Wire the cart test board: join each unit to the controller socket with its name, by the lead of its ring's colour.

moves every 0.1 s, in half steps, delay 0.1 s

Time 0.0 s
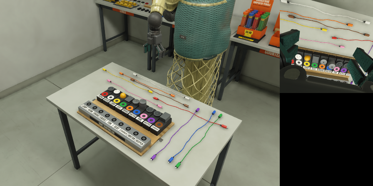C537 R521682596500600500572500430112e550550686

hold
B503500505
B511500518
B521501535
R500504491 B530501550
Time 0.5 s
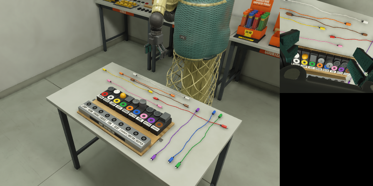C537 R524681591500600499574500433112e549550683

B536502558
B540502565
B540502564
B536502558
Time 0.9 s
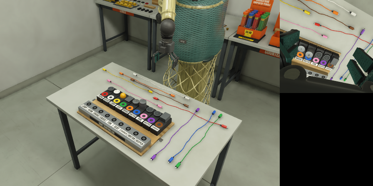C537 R540682562500600500585500447112e548550660

R502500501 B529501548
B521501533
R499496506 B510500516
R496496507
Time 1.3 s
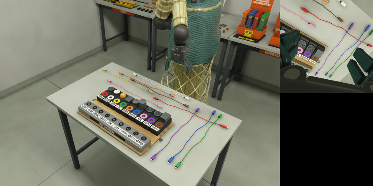C537 R554682545500600500591500459112e550550640

hold
hold
hold
hold
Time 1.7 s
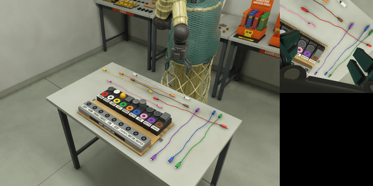C537 R553682546500600500591500459112e549550640

hold
hold
hold
hold
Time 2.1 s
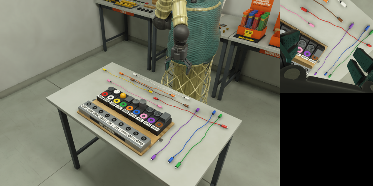C537 R553682546500600500591500459112e549550640

R487480522508496497500e446492514
R469460549517492493500e409484526
R449466575526488488500e401488529
R438482594534482485500e404496522
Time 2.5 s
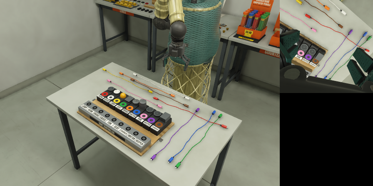C537 R549677553503600508593500462112e540548643

R437492596540480486500e411506514
R437492596544478488460e420512505
R437494596546476489460
R437494596546474492460
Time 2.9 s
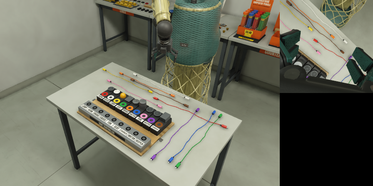C537 R535675573509592537597500477102e520549647

R439496597547472494460
R442496594546472496472
R442496596545470500500
R438498599544468502500
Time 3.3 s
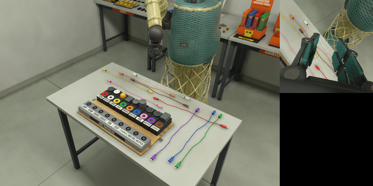C537 R522674594502575566600500497042e511551646

R440498600540468504500e487506496
R442502601538466505500
R442514603532464507500
R445530602528466507500
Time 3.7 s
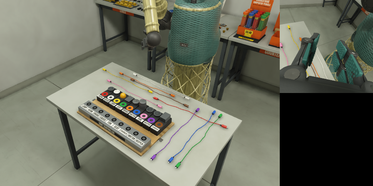C537 R508674616482554582598500521042e507553646

R450552593525466508500e497516470
R455572583521466508500e497530447
R463592571516468508500e504546424
R471606559512468508500e509562404
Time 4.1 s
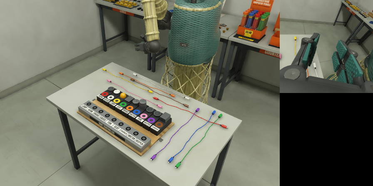C537 R498687635459538583590500544042e507556640

R479614548507470504500e511580392
R484622537505470503500e516594381
R489626528504472502500e522610379
R494626522502476501500e525622385
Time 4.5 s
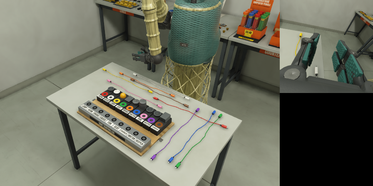C537 R493713644440531574578500563042e509573616

R497622514498480499500e527624400
R500614509498482499500e522620415
R502594505498488499500
R502572501498494499500
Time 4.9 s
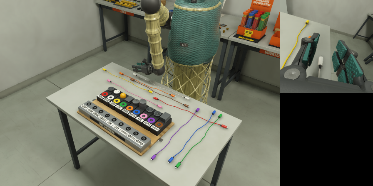C537 R492738647430530565568500573042e515601593

R502538501
R502510501498498499500
R500500500
hold
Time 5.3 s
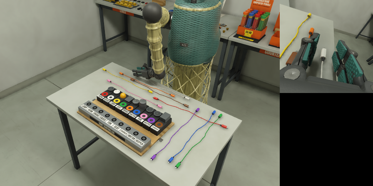C537 R492745647429530563567500575042e517611587

hold
R499502502499498497500
R498506504499494497485
R498508504
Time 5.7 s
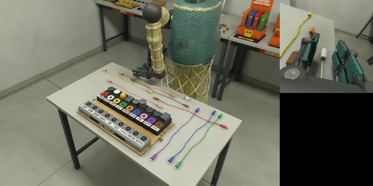C537 R492746647428531562566500575042e517611587

R501510503
R499512502e494514495
R498512504e491514496
R498510504
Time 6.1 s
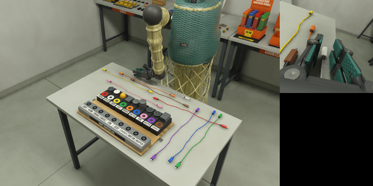C537 R492748648428531561565500576027e518614586

R498508504
R497508505
R495508506
R495508506
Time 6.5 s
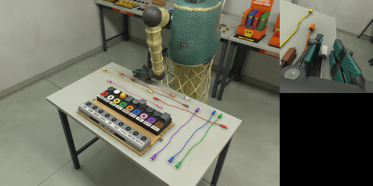C537 R491750649428531561564500576027e517616585

R497508505
R500500500
hold
hold
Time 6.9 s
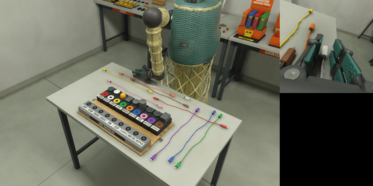C537 R490751649427531561564500577027e518617585

R502500501
hold
hold
hold
R500498500500500500473
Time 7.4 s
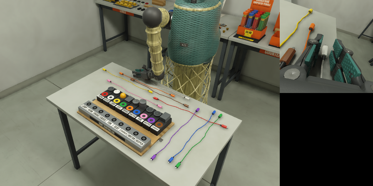C537 R490751649427531561564500576027e517617585

hold
hold
hold
R502492501
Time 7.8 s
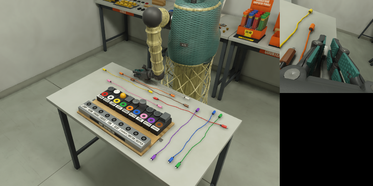C537 R490750649427531561564500576014e517617585

R500456500
R500424500e501416538
R502440501e496434531
hold
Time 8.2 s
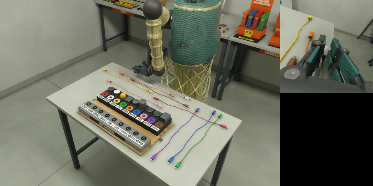C537 R491740649428532561564500577014e518607589

R498500499
hold
hold
R496464494496496496500
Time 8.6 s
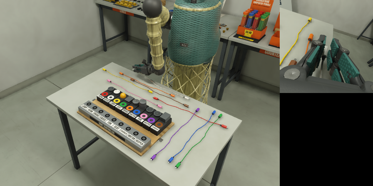C537 R491739649427531561564500576014e518604591

R488432479490490488500e491392567
R474426454484482479500e470364601
R458438432478476471500e454368620
R449456419477472466500e435384631
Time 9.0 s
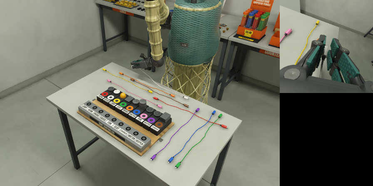C537 R487726642427545551557500582014e515585603

R446472415478470463500e417408633
R445480417478468458500e402432639
R443486421479468456500e389450644
R444490423482466455500e382474645
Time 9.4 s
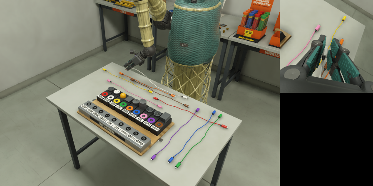C537 R475720624436572526537500593014e497564633

R444492423485466454500e376496642
R443494425488468456500
R445496431492472458500e403528602
R450498431494472459500e400548589
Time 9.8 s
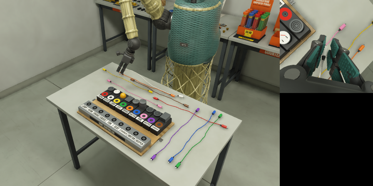C537 R463719608460592506514500599014e471563662

R450498429495474460500e387574585
R447502422497474461500e378600571
R442504418498472459500
R441504411501472458500
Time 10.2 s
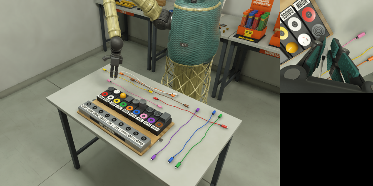C537 R452718592489599499494500600014e448578679

R443504407505472458500
R445510404506474461500e462586432
R445516399506476465500e504548388
R461530412506480474500e525530372
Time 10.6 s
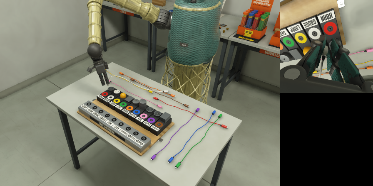C537 R439720572520598504474501597014e432601675

R493556443503486484500e520532401
R520564478501494494500e507530445
R543544508499498497500e501510485
R547518517e503492504
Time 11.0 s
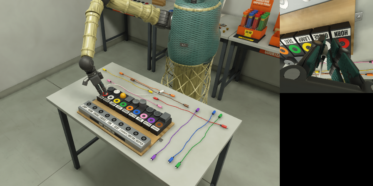C537 R438731562530595509466502594014e436608655

R530504511
hold
hold
hold
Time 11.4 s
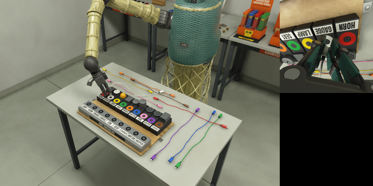C537 R444732563531595509466502594014e436607655

hold
hold
R504496502
hold
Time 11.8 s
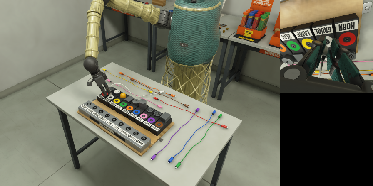C537 R444732563531595509466502594014e436607655

R502498501
hold
hold
R503510499
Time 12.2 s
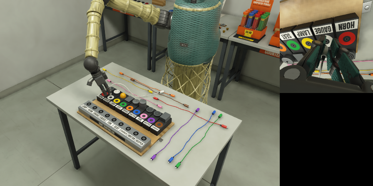C537 R444731563531595509466502594014e436607655

R503520499501500503500
R500518500
R500512500500500500500
R502508501
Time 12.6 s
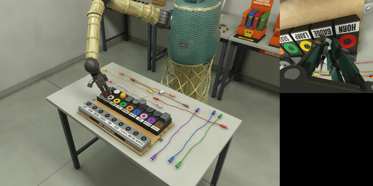C537 R444735563530595509466501594014e436608653

R502510501
R501514498
R500518500
R500520500
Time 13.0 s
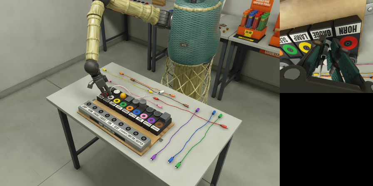C537 R444737563531595509466502594014e436609653

R502524501
R502526501
R502528501
R502530501
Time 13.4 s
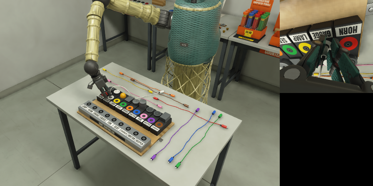C537 R444738563531595509466502594014e435610652

R502520501
R502510501
R502500501
R502498501
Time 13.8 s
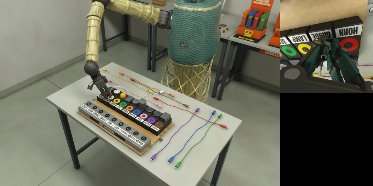C537 R444738563531595510466502594014e435611652

hold
hold
R503498499499500502515
hold
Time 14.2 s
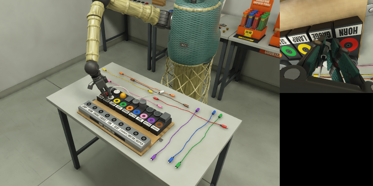C537 R444738563530595509466502594015e436610652

R500498500500500500500
R500500500
R502480501500502500500
R507446504499506502500
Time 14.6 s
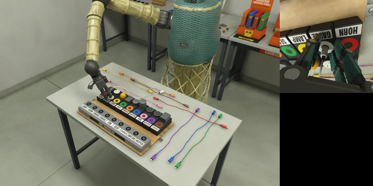C537 R444738563530595509466502594030e436610652

R525432512498518508500
R554450527496538518500
R573474534497552523500
R574486534499556524500
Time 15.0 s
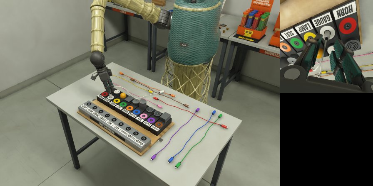C537 R451727567522597501486502599030e441596658

R569492532503556526512e609400460
R567492531506558525500e608416453
R565494530508560524500e604436451
R562494528510560525500e602450448
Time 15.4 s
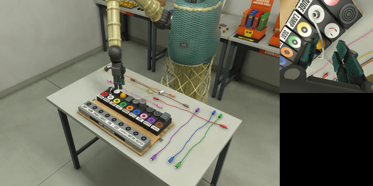C537 R466725574503600497529502596042e463575651

R562496524514560522500e611460439
R562494519514558520500e624466430
R562496519518558518500
R562496519521560517500
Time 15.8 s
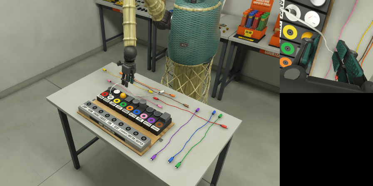C537 R479724580487599509567502574042e488565639

R561498517523562516500
R560498514525562512500
R561498512525560508500
R557498510526560506500
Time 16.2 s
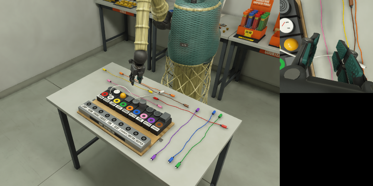C537 R492723584486594532593502536042e510565625

R557500510528562503500
R556500508528562498500
R555502507527562495500
R552504508528562494500
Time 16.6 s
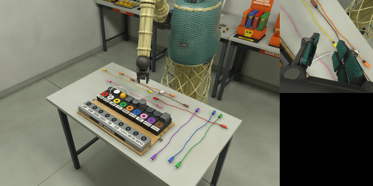C537 R505723586503585553600501492042e516570617

R552508508528564489500
R552510508525564486500
R549514509521562484500
R549518509520562481500
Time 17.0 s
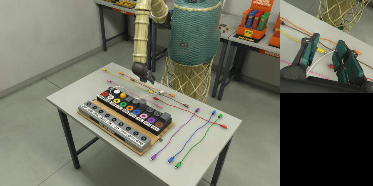C537 R517725588536572559585501447042e509578612

R548524510520562478500
R547534512517564475500
R541544511512562475500
R530556511510556476500
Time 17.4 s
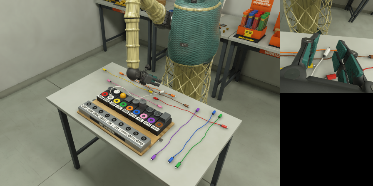C537 R527731590570556544553500415042e492587612

R520562505507546481500
R508562502503532486500
R502546501500518491500
R499522502499508497500
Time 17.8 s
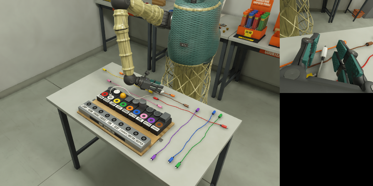C537 R531744591586545524526500404042e471603614

hold
hold
R501500498
hold
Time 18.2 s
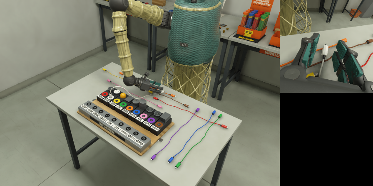C537 R531745591587545522524500403042e468606614

hold
R500502500
R498502499
hold
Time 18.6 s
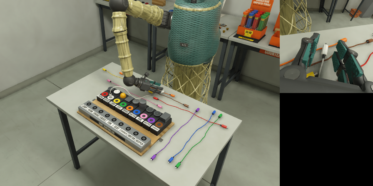C537 R531746591587545522524500403042e468606614

hold
hold
R504500500
R509500500501500498500
R511500501501498498500
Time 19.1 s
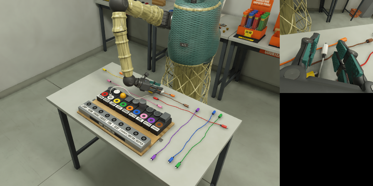C537 R531746591587545522524500403042e468606614

R511500501501498498480
R511504501
R506508501
R503510499
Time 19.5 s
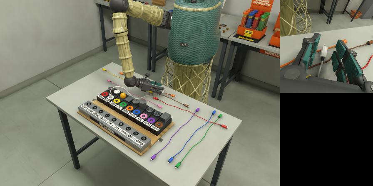C537 R533746591587543523525500403030e468607613

R503510499
R504510500
R506510501
R506508501
